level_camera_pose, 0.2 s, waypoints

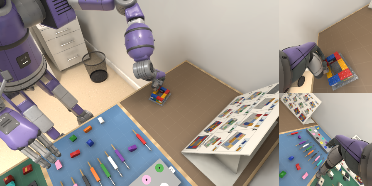R -286 430 200, 0 100 0, 85 0 -52, 96, tips 15 -12 123, 21 106 124, 4 106 125, -13 107 122. L 76 631 592, 2 100 0, -58 1 -82, 0, tips 17 -38 102, 19 -59 103, 7 -43 71, -10 -40 64. Base. Camera 655, -3 75 67, 100 4 0
R429608300500600500585500448096t500500500i500500500m500500500r500500500 L519658398502600500442501418000t500500500i500500500m500500500r500500500 B500500500

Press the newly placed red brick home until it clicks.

R429608300500600500586500448096 L518661398500600500442500419000t501498502i500501503m500500497r500500497
